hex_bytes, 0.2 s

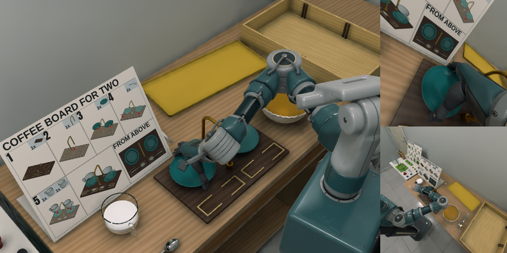R -1 1056 830, -1 100 -1, -56 1 83, 96, tips 17 -22 117, 21 120 116, 4 115 120, -12 114 118, -28 108 99. Base. Camera 1090, 0 72 69, 100 1 0

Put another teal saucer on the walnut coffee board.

7FE7F684A800800800000800800800800800800800800800800800800800800800800800800
